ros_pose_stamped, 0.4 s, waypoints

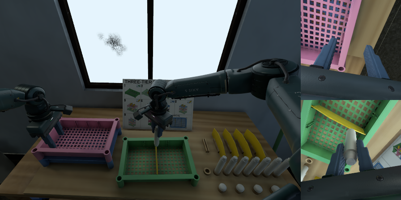R 481 -209 198, -1 1 -100, 93 36 0, 22. L 581 175 215, 0 0 -100, -92 39 0, 50. Base. Head -22 37. Camera 110 -32 673, 75 -29 -60, -37 -93 0
right_pose: {position: {x: 0.4809, y: -0.2091, z: 0.1982}, orientation: {x: -0.568, y: -0.823, z: -0.001, w: 0.004}}
right_gripper: {position: 0.0216}
left_pose: {position: {x: 0.5814, y: 0.1752, z: 0.2151}, orientation: {x: -0.554, y: 0.833, z: -0.001, w: 0.001}}
left_gripper: {position: 0.0504}
base: {forward: 0.0000, left: 0.0000, turn_left: 0.000}
head: {pan: -0.376, tilt: 0.640}

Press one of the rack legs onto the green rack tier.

right_pose: {position: {x: 0.5721, y: -0.1042, z: 0.1950}, orientation: {x: -0.567, y: -0.824, z: -0.003, w: 0.001}}
right_gripper: {position: 0.0000}
left_pose: {position: {x: 0.5814, y: 0.1752, z: 0.2150}, orientation: {x: -0.554, y: 0.833, z: -0.001, w: 0.001}}
base: {forward: -0.0001, left: 0.0000, turn_left: 0.000}
